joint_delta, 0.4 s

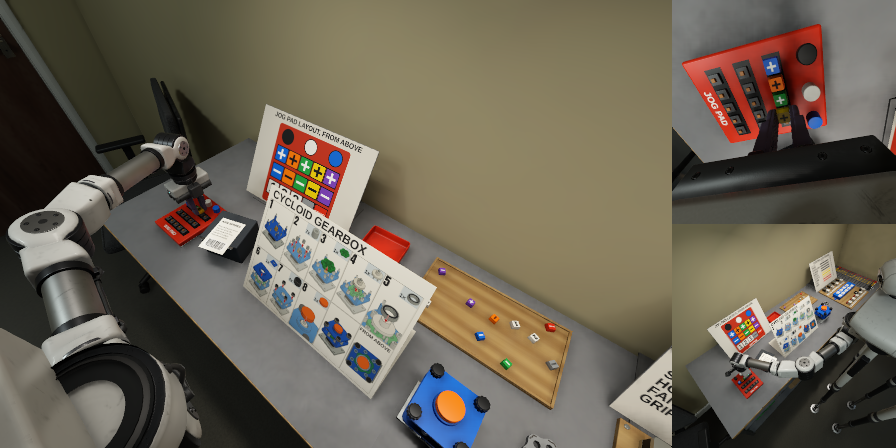R joints -88 93 102 62 81 81 -63, 590 550 52, 0 0 -100, 100 0 0, 17. Torso joints 685. Base. Camera 336 -193 727, 53 42 -74, 64 -77 2

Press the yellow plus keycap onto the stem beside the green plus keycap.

R504486507493507489502492 B500500500
